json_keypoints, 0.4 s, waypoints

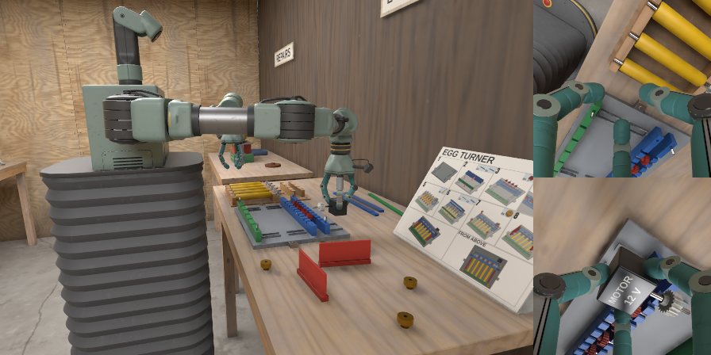R 605 -110 98, -1 0 -100, -100 -9 1, 40, tips 0 -21 147, 27 15 146, -27 16 146. L 340 302 163, 0 0 -100, 47 88 0, 39, tips 0 27 146, 24 -14 147, -24 -14 146. Base. Camera 171 -1009 387, 22 95 -21, 97 -23 -2
{"right": {"points": [606.3, -109.7, 218.0, 635.2, -107.4, 97.8, 575.7, -112.9, 98.2], "thumb": [0.0, -21.1, 147.1], "index": [27.5, 15.4, 146.2], "middle": [-26.7, 15.9, 146.5]}, "left": {"points": [340.6, 301.6, 282.7, 354.0, 327.4, 162.6, 326.3, 275.7, 162.7], "thumb": [0.0, 27.2, 146.4], "index": [23.6, -13.7, 146.7], "middle": [-23.7, -14.0, 146.3]}, "base": [0.0, 0.0, 0.000]}

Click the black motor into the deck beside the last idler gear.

{"right": {"points": [595.1, -91.4, 184.6, 618.1, -91.1, 64.6, 572.7, -91.7, 64.5], "thumb": [0.0, -10.6, 143.0], "index": [6.8, 7.3, 137.4], "middle": [-5.0, 5.8, 136.6]}, "left": {"points": [340.1, 301.4, 282.8, 353.7, 327.2, 162.8, 325.8, 275.3, 162.9], "thumb": [0.0, 27.1, 146.4], "index": [23.9, -13.3, 146.9], "middle": [-23.8, -13.7, 146.1]}, "base": [0.0, 0.2, 0.000]}
